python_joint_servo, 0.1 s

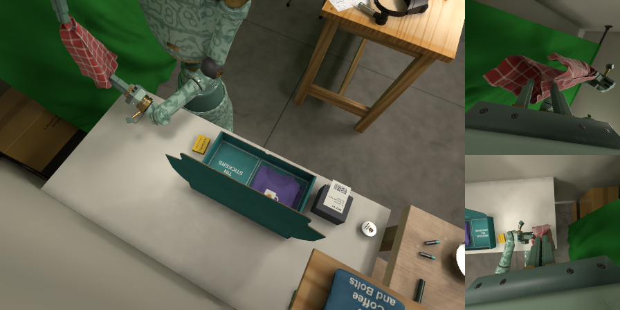R joints 125 30 -85 104 144 -122 -72, 437 -110 1324, 34 -1 -94, 14 -99 6, 2. L joints 20 -8 -17 66 151 -93 13, 421 -77 1058, -1 -84 54, 1 54 84, 34. Torso joints 415. Base. Camera 792 599 1864, -36 -17 -92, -46 89 2
right.servo_j([2.181, 0.531, -1.489, 1.821, 2.510, -2.124, -1.256])
right.gripper.move(0.002)
left.servo_j([0.343, -0.133, -0.303, 1.161, 2.629, -1.626, 0.220])
left.gripper.move(0.034)
torso.move(0.415)
base.move(0.000, 0.000, 0.000)

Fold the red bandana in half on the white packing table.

right.servo_j([2.180, 0.531, -1.489, 1.821, 2.509, -2.124, -1.257])
left.servo_j([0.341, -0.127, -0.303, 1.176, 2.628, -1.620, 0.229])
left.gripper.move(0.026)
